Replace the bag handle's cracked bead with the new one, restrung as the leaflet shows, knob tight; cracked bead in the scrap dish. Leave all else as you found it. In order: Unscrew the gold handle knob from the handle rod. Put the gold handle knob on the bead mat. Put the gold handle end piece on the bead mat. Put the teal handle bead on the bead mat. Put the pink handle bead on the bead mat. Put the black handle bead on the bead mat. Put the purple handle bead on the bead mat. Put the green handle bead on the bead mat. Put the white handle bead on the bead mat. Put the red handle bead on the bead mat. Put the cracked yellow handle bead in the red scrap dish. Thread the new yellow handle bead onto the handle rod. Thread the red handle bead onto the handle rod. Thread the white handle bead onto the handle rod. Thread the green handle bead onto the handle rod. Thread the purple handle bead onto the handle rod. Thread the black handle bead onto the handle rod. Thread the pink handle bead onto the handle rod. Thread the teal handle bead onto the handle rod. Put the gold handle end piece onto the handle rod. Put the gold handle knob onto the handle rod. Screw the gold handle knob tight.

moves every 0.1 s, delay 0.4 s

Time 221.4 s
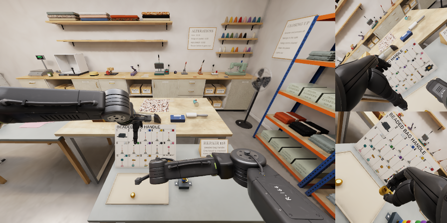C531 R483638332499600501478499598011t513527604i520550605m506551605r492534549l482535544e563585304 L467579338500600500502500400081t513510603i518411604m503410605r489410602l476412586e400524281

R563470515499505500500t500512495m499493497r500501499e548457477
R566482516499505500500e551478473
R565493515499504500500e548492472
R551506512e537504478
R533515507500502499500e523514487
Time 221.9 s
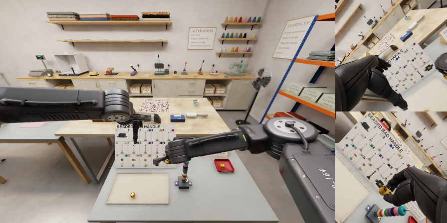C531 R503618336500600501484499599011t513527604i520550605m506551605r491535547l482535543e578555304 L467578338500600500502500400081t513510603i518411604m503410605r489410602l476412586e400524281

R517515503
hold
R502504500
hold
hold
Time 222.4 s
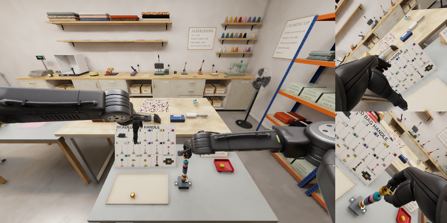C531 R524619342500600500489500599010t512527603i520549605m505551605r491536547l482535543e595553294 L467579338500600500502500400081t513510603i518411604m503410605r489410602l476412586e400524281

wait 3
R499499498
Rt502512497r500501500
hold
R499499499
hold
hold
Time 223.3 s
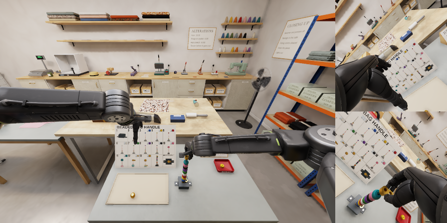C531 R524620342500600500489500599010t512527603i520549605m505551605r491536547l482535543e596554294 L467579338500600500502500400081t513510603i518411604m503410605r489410602l476412586e400524281

hold
R501500499500503500500
R501500499500507500500
R501502499500509500500
R501503499
R500504499
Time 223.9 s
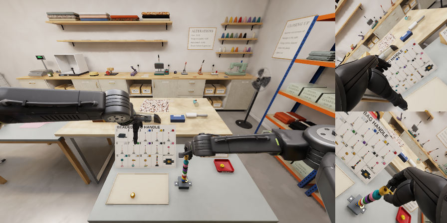C531 R524620342500600500489500599011t512527604i520549605m505551605r491536547l482535543e596554294 L467579338500600500502500400081t513510603i518411604m503410605r489410602l476412586e400524281

R500505499
R500504499
hold
hold
hold
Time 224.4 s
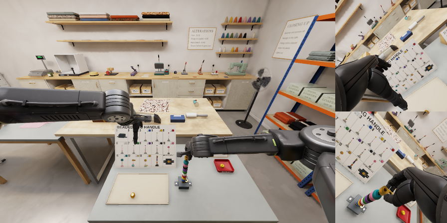C531 R525621342500600500498500600011t512527604i520549605m505551605r491536547l482535543e594555295 L467579338500600500502500400081t513510603i518411604m503410605r489410602l476412586e400524281

R500506499
R500511499
R500511499
hold
hold
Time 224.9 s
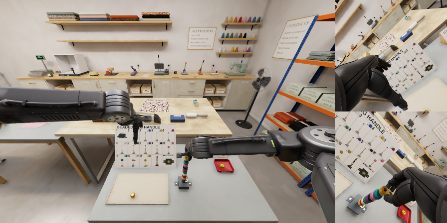C531 R524622342500600500498500600011t512527604i520549605m505551605r491536547l482535543e594555295 L467579338500600500502500400081t513510603i518411604m503410605r489410602l476412586e400524281

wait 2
Rt500506498i500498499m500496498
R501499499t499500500i500499500m500499500
Rt500499500i500501500m500501500
R500497498t500499500i500502500m500502500
R496486497t500499500i500503500m500503500
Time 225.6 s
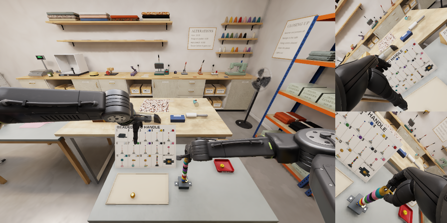C531 R524626342500600500498500600011t512527604i520549605m505551605r491536547l482535543e594557296 L467579338500600500502500400081t513510603i518411604m503410605r489410602l476412586e400524281

R489475495t500498500i500503500m500503500e494487503
R472472492t500492500i500509500m500508500r500498502l500498502e477478512
R454478489500500501500t501490500i500512500m500510500r500499503l500499502e458469520
R440491486r500498506l500498505e441473526
R435504485500499500500r500500504l500500503e435480525
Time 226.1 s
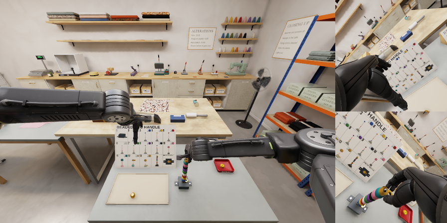C531 R524625342500600500498500600015t512525604i520552605m506553605r491536547l482535543e594557296 L467579338500600500502500400081t513510603i518411604m503410605r489410602l476412586e400524281

R439518486500494500500m500502500r500500502l500500502e440496521
R446528487500487500500t500499500r500500502l501500501
R451539488500482500500l500500501
R454546488500479501500l500500501
R454552488501478501500r500500502l500500501e468547508 Le501500501
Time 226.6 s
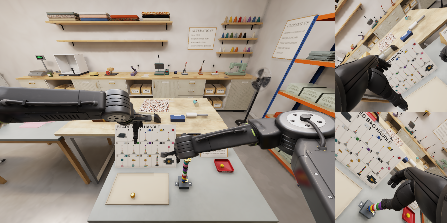C531 R507618338500600500498500600037t513515604i520564605m506564605r492534552l482533547e578547303 L467579338500600500502500400081t513510603i518411604m503410605r489410602l476412586e400524281

R454554488501478501500e469551504
R453555488501478501500e470555500 Le500502502
R453554488501478501500l501500501e469555496
R454555488500478501500
R454554489500478501500
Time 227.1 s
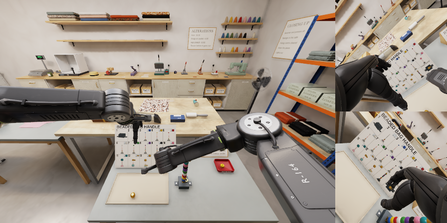C531 R484635333501600500473501596038t513514604i520565605m506565605r492534555l482533549e558560309 L467578338500600500502500400081t513510603i518411604m503410605r489410602l476412586e400523281

R454554489501478501500l500499500e465551484
R455552489501479501500e466555479
R462546490501482501500e471552477
R470536492501485501500e476541478
R483523495
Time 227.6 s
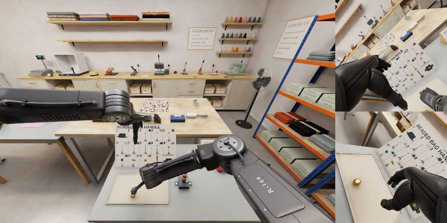C531 R467655330501600499448501585038t513514604i520565605m506565605r492534556l482533550e547576307 L467579338500600500502500400081t513510603i518411604m503410605r489410602l476412586e400524281

R492512497501495501500
hold
hold
hold
hold
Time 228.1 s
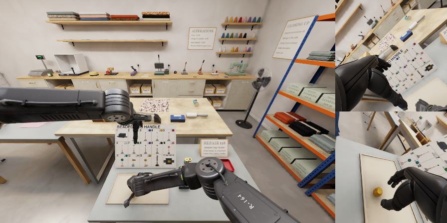C531 R452672326500600499429501570038t513514604i520565605m506565605r492534556l482532550e535593300 L467578338500600500502500400081t513510603i518411604m503410605r489410602l476412586e400524281

hold
hold
R503500499
hold
hold
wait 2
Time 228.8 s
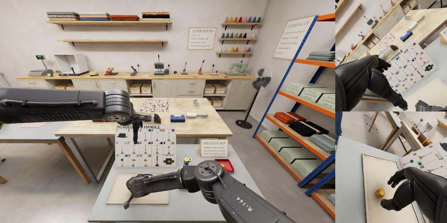C531 R451673326500600500428500569038t513514604i520565605m506565605r492534556l482532550e534595299 L467579338500600500502500400081t513510603i518411604m503410605r489410602l476412586e400524281

R499505497e499509495
R498510496e497516490
R496515494e495520487
R497515494e494518487
R498511495
hold
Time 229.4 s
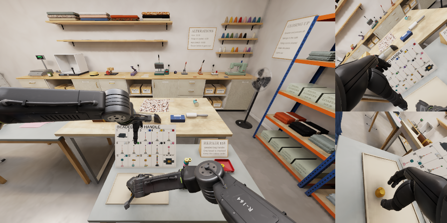C531 R451674326500600500428500569038t513514604i520565605m506565605r492534556l482532550e535597298 L467578338500600500502500400081t513510603i518411604m503410605r489410602l476412586e400524281

hold
hold
hold
R500500498t500503500i500498500m500497500
R500501498t500508500i500492500m500491500e500506496
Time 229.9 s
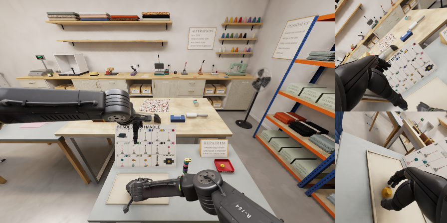C531 R450679325500600500428500569038t513514604i520565605m506565605r492534556l482532550e533601294 L467579338500600500502500400081t513510603i518411604m503410605r489410602l476412586e400524281

Rt500512500i500489500m500488500
R501501499t500504500i500496500m500497500
Rt500504499i500499500m500498499r500500499
Rt501509497i499498499m499497498r500500497l500501498
Rt501513496i499495498m499494497l501500498
R501497499l501500498
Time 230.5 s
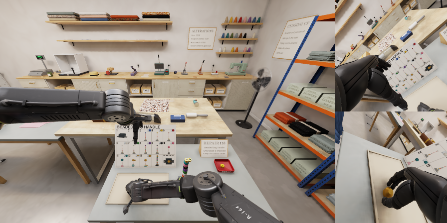C531 R450680324500600500428500569024t513521604i520558605m506557606r492534556l482532550e533603293 L467579338500600500502500400081t513510603i518411604m503410605r489410602l476412586e400524281

R501485498t500511497i500494499m500492498r500500498l501500498e507500502
R503470499500499500500t499506499i500497500m500495499r500500498e515500504
R508458500500496500500r500500498l500500498e524499506
R514453503500492500500t500508498m500495498r500500498l500500498e531493510
R523454505500486500500t500510498i499496499m500494498r500500498e536483516
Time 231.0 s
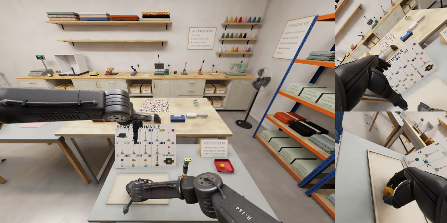C531 R450680324500600500428500569019t513525603i519556604m505556604r492534553l483533548e533603293 L467579338500600500502500400081t513510603i518411604m503410605r489410602l476412586e400524281

R529456506500480500500t501512497m500493498r500500498l500501498e540473520
R534458507500476500500i499495499r500501498e542466521
R536458507500474500500t500513496i499494498m500491497e542460520
R538458508500474500500i499493498r500501499l500501499
R538458508499474500500
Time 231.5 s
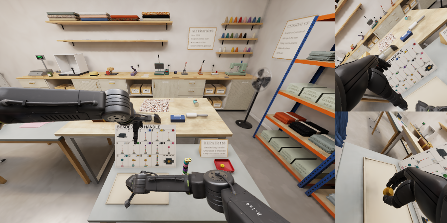C531 R453665325500600500423500564019t513524604i520555605m505556605r492534550l482533545e543601296 L468579338500600500502500400081t513510603i518411604m503410605r489410602l476412586e400524281

R539458508499474500500
R538458508499474500500i500494499r499501499
R538457508499474500500
R538457508499474500500
R538457507499473501500
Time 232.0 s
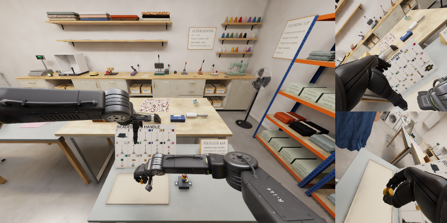C531 R467649328500600501406500534018t513524604i519554605m505556605r492535548l482535543e559587304 L467578338500600500502500400081t513510603i518411604m503410605r489410602l476412586e400524281

R537458507499473501500
R536461507500473501500
R535465507500474500500e511485499
R538469507499474500500e509483500
R542473509499474500500e508483500
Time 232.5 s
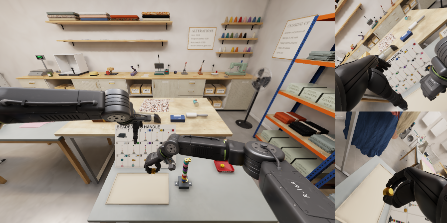C531 R483631332500600500400500495018t513524604i520554605m505556605r491536547l482535543e574576304 L467578338500600500502500400081t513510603i518411604m503410605r489410602l476412586e400524281

R547478510499474500500e508480500
R551484511500474500500e508475500
R554490512500474500500e505474501
R552494511500474499500e501469502
R544497509499478499500e496465503 Le501501501
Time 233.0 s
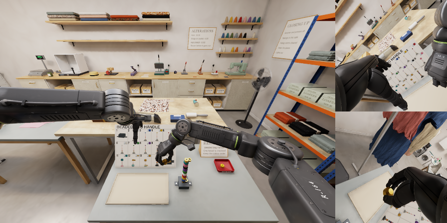C531 R499618335500600500409500460018t513524604i520554605m505556605r491536547l482535543e579569303 L467578338500600500502500400081t513510603i518411604m503410605r489410602l476412586e400524281

R534499507500483499500e491465504
R522499505500490500500e491473503
Re494486502
Rt501511497i499495498m500492497
Rt501509498i499497499m500494498
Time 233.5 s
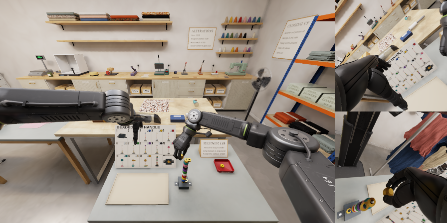C531 R518616340499600500428500431018t512524604i520554605m505556605r491536547l482535543e580557303 L467579338500600500502500400081t513510603i518411604m503410605r489410602l476412586e400524281

R501500499500500499500
hold
R500500499
R500502499
R500504498
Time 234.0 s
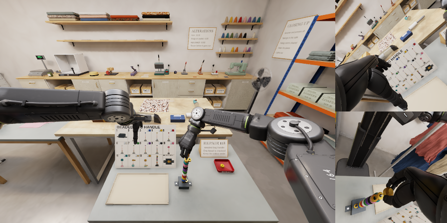C531 R522616341499600500432500426019t513524604i520554605m505555605r491536547l482535543e579554303 L467579338500600500502500400081t513510603i518411604m503410605r489410602l476412586e400524281

R500505498
R500505498
R501505498
R501506498
R501506498
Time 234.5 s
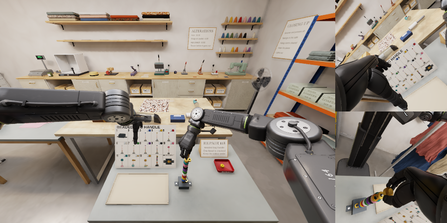C531 R522616341500600500432500426019t513524604i520554605m505556605r491536547l482535543e579554303 L467579338500600500502500400081t513510603i518411604m503410605r489410602l476412586e400524281

R500506498
R500505499
R500505499t501512497i499495499m500493498
R500505499t501514496i499494498m500492497
R500504499
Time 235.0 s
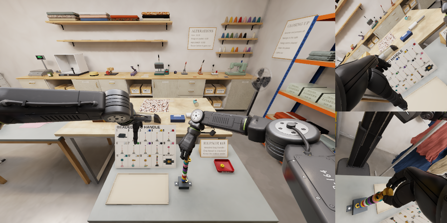C531 R522619341500600500432500426019t513524604i520554605m505556605r491536547l482535543e579555303 L467579338500600500502500400081t513510603i518411604m503410605r489410602l476412586e400524281

hold
R500499499
hold
hold
hold
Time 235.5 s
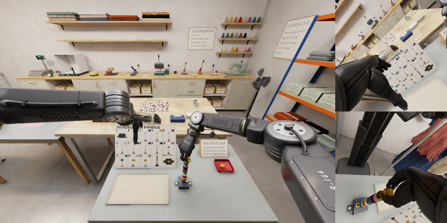C531 R522621341500600500432500427018t513524604i520554605m506555605r491536547l482535543e579557304 L467579338500600500502500400081t513510603i518411604m503410605r489410602l476412586e400524281

hold
hold
R500500498500522500500
R500500498500544500500e533493484
R500500498500561500500
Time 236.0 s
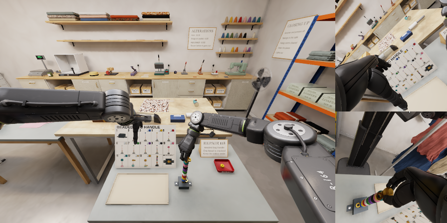C531 R522621341500600500432500426018t513524604i520554605m506555605r491536547l482535543e579557304 L467579338500600500502500400081t513510603i518411604m503410605r489410602l476412586e400524281

R501500498500568501500e541479475
R501500498500571501500
R500500499501569502500e519462481
R498500498501557502500
R497500498500543503500
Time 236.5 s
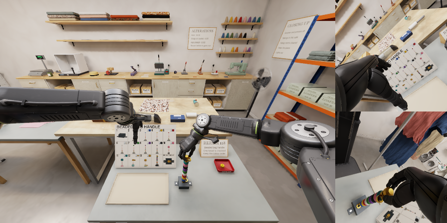C531 R522621341502600500407502464018t513524604i520554605m506555605r491536547l482535543e587554300 L467578338500600500502500400081t513510603i518411604m503410605r489410602l476412586e400524281

R499500498500532502500e474452500
R501500498500527501500e474461501
R501500497500525500500e485478500
R499501495499531500500e511514499
R499501497500544500500e529548499
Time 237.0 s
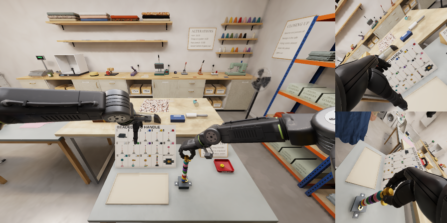C531 R522621341501600500410501543018t512524604i520554605m506555605r491536547l482535543e593540293 L467579339500600500502500400081t513510603i518411604m503410605r489410602l476412586e400524282

R501500501501559500500
R504499505503569500500
R503499504503572500500e476526521
R500500502503572500500t503515496i499496499e459508526
R498500500502572500500e441488527
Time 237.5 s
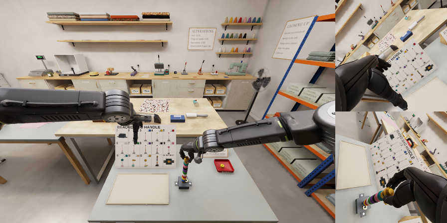C531 R521622340501600497437503578018t512524604i520553604m506555605r491536547l482535543e592536293 L467579339500600500502500400081t513510603i518411604m503410605r489410602l476412586e400524282

R499500499501572499500e426471524
R500500498500571498500e417463517
R501500498500571498500e414465510
R501499499501562498500e425472503
R501497499501542498500e448480499
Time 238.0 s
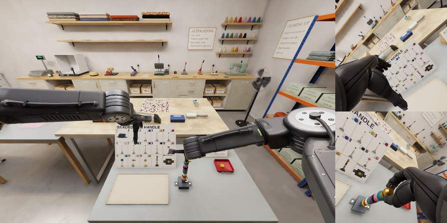C531 R522621341498600499540502592018t513524604i520554605m506555605r491536547l482535543e579542302 L467579338500600500502500400081t513510603i518411604m503410605r489410602l476412586e400524281

R501496499
hold
hold
hold
hold
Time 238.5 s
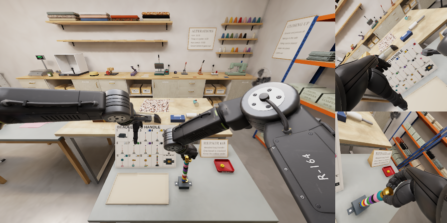C531 R522621341499600500590500543018t513524604i520554605m506556605r491536547l482535543e556531304 L467579338500600500502500400081t513510603i518411604m503410605r489410602l476412586e401524281

hold
R500499499t501511497m499493497
R500501499500496500500t500504499i500498500m500497499
R501501499500478500500t500499500i500501500m500501500e506494497
R501501499500457500500t500499500i500501500e525494495
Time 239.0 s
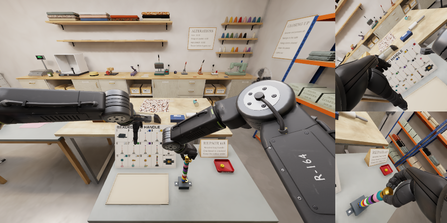C531 R522621341500600500592500540018t513524604i520555605m506556605r491536547l482535543e553530303 L467579338500600500502500400081t513510603i518411604m503410605r489410602l476412586e400524281

R501500498500441500500t500499500i500502500m500502500e542495493
R501500497500433500500t500498500i500502500m500503500e563510493
R501500497500430501500t500495500i500505500m500505500r500500501l500500501e580525490
R500500497500429501500t499495500l500500502e589541485
R501500498501429501500m500502500r500498505l501498503e584548479
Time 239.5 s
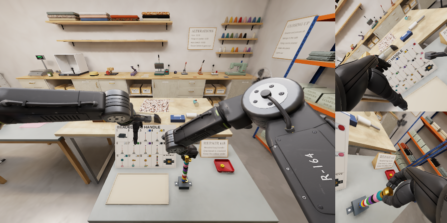C531 R522621341500600500578500563022t514522605i520556605m506557606r491536547l482535543e555529303 L467579338500600500502500400081t513510603i518411604m503410605r489410602l476412586e400524281

R502499499502429501500r500499503l501498504e573544474
R503499499502431501500l500499502e553529475
R503499499501433501500r500500502l500500502e532512481
R501499500501439502500
R500497502502445502500e508509496
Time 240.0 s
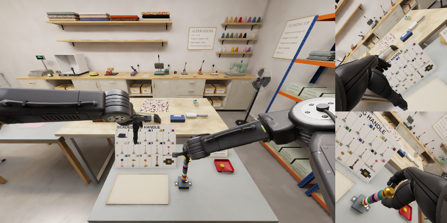C531 R521622340501600498482502598032t513517605i520561605m506562606r491534551l482533546e589541296 L467579338500600500502500400081t513510603i518411604m503410605r489410602l476412586e400524281

R499496504502450503500r500500502l500500501e509530499
R500498502501447502500l500500501e507546502
R500499500500439502500r500500502l500500501
R500499498500433503500l501500501
R498498498499429503500e467528524
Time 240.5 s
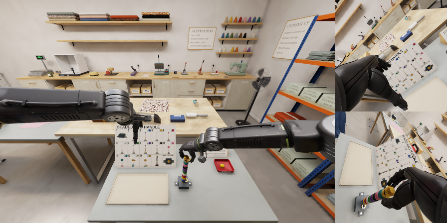C531 R522622340502600499418502558032t513517605i520561605m506562606r491534553l482533548e597544292 L467579338500600500502500400081t513510603i518411604m503410605r489410602l476412586e400524281

R498498498499428502500l500500501e453516529
R498498498499430502500l500500501e445500531
R498498498499446501500
R499499498500468500500
Re484496508
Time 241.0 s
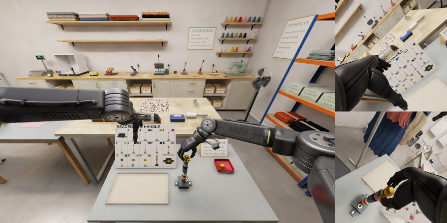C531 R522621341501600500406501466032t513517605i520561605m506562606r491534555l482533549e591560298 L467578338500600500502500400081t513510603i518411604m503410605r489410602l476412586e400524281

hold
hold
hold
R500500499500500500500
hold
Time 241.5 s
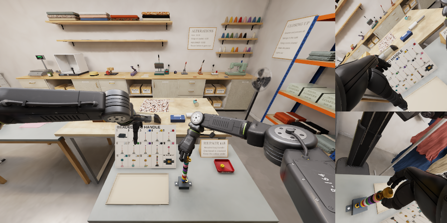C531 R522621341499600500432500427032t513517605i520561605m506562606r491534555l482533550e580560303 L467579338500600500502500400081t513510603i518411604m503410605r489410602l476412586e400524281

Rt500505500i500496500m500495500
R500500499500501500500i500490500m500494500
R500500499500502500500t500505500i500495500m500494500e497496501 Le501501501
Rt500505500i500495500m500494500
Rt500501500i500499500m500499500
R500499499t500505498i499496499m500497498r500500499l500500499
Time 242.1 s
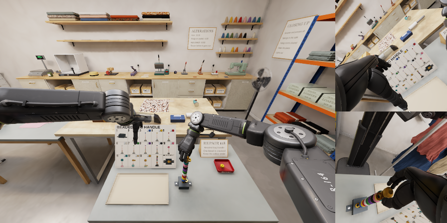C531 R522621341500600500432500427028t513519605i520559605m506560606r491534555l482533550e580559303 L467579338500600500502500400081t513510603i518411604m503410605r489410602l476412586e400524281

R500499499500508500500t501511497i499494498m499495497r500500497l500500498
R500499499500527500500t501513496i499493498m499494497l501500498
R501499498500547500500i499494498l501501498e536492482
R501499498500561500500t502514496i499493498m500494498r500500498l501501498
R501499498500568500500m500493498r500500498e539477475
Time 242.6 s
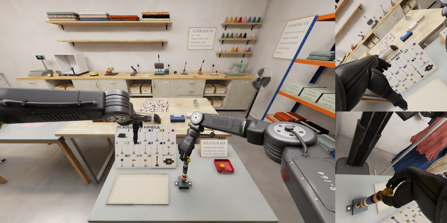C531 R522621341500600500431500428020t513522604i520554605m506555605r491534555l482533550e579558303 L467579338500600500502500400081t513510603i518411604m503410605r489410602l476412586e400524281

R500499498500570501500r500500498l500500498
R499499499501566502500t503514496r500500498l500500498
R499498498501553502500r500500498
R499498498501539503500
R500499498500530502500r500501498l500501498e472451501
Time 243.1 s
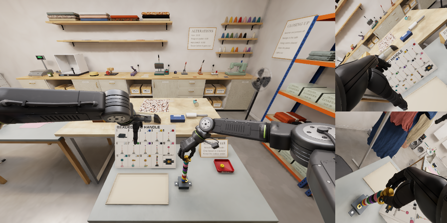C531 R522622341502600500401502489018t512523604i520553605m505555605r491534551l482534546e591554297 L467579338500600500502500400081t513510603i518411604m503410605r489410602l476412586e400524281

R500499498500526501500e473461502
R500499496499526500500e488481500
R499500495499534500500e515523499
R499500498500549500500r500501499e529552500
R502499502502563500500
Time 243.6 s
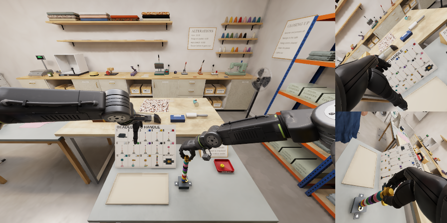C531 R522622341500600500414500552018t512523604i520553605m505554605r492535548l482534544e591536293 L467579338500600500502500400081t513510603i518411604m503410605r489410602l476412586e400524281

R503498505503571500500
R502498504503572500500e472519522
R499499501502572500500e451501527
R498499499501572499500e436479526
R499499498501572499500e422467522
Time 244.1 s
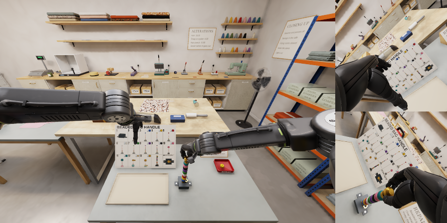C531 R522622341501600498468502595018t512523604i520553605m505554605r492536547l482535543e593544295 L467579339500600500502500400081t513510603i518411604m503410605r489410602l476412586e399524281

R501499498501571498500e417461514
R501499498500571498500e416466507
R501498498500556498500e433476502
R500498499500535498500
R500498499500516499500
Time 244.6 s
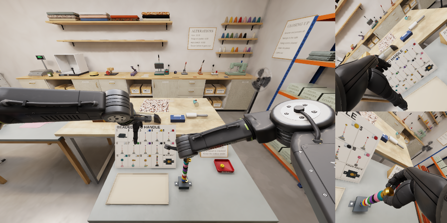C531 R522622341498600499561502579018t512523604i520553605m505555605r492536547l482535543e570538304 L467579338500600500502500400081t513510603i518411604m503410605r489410602l476412586e400524281

hold
hold
hold
hold
Rt502508498i499495498m500496498
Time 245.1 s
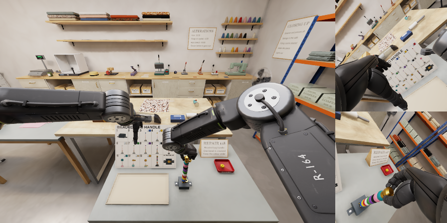C531 R522622341500600500592500540018t512523604i520553605m505555605r492536547l482535543e554532304 L467579338500600500502500400081t513510603i518411604m503410605r489410602l476412586e400524281

R500498499500496500500t500501500i500499500m500499500
R501498499500478500500t500499500i500501500m500501500
R502499498500457500500t500499500i500502500m500502500
R501499498500441500500t500498500i500502500m500502500e540493492
R501499497500433501500t500498500i500503500m500503500e559505491
